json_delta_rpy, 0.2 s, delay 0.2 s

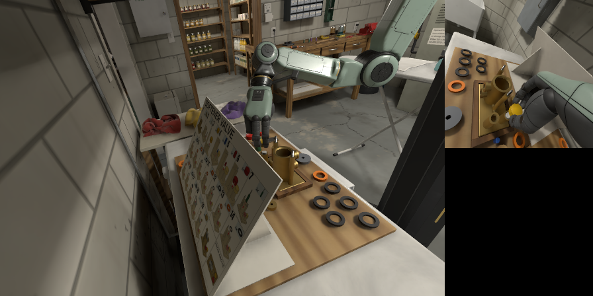R 523 190 127, 0 3 -100, 17 98 3, 25, tips 19 31 149, 31 76 150, 8 76 150, -14 51 67. Base. Camera 499 752 476, 24 -80 -55, -97 -20 -13

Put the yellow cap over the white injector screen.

{"arm": {"position": {"x": -0.2, "y": -0.2, "z": -1.9}, "grip": 0.09}}
